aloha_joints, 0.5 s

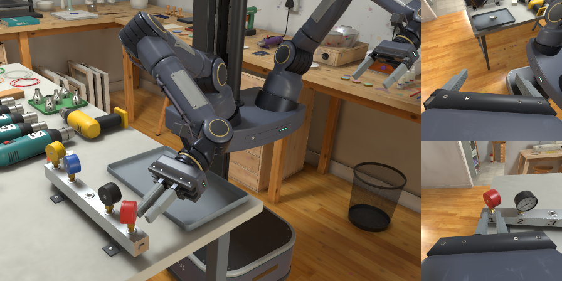R joints 61 43 44 91 47 -70 117, 491 -658 78, 24 -90 -37, -97 -26 0, 17. L joints -6 25 0 85 29 78 70, 463 64 215, -14 -74 -66, -96 27 -11, 110. Torso joints 409. Camera 1061 -972 545, -70 56 -44, 61 79 5
[-0.096, 0.428, 0.004, 1.492, 0.513, 1.354, 1.222, 1.00, 1.071, 0.746, 0.760, 1.596, 0.824, -1.219, 2.045, 0.15, 0.409]

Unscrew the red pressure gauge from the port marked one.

[-0.096, 0.426, 0.004, 1.494, 0.513, 1.354, 1.222, 1.00, 0.717, 1.059, 0.684, 0.911, 1.052, -1.694, 1.937, 0.15, 0.409]
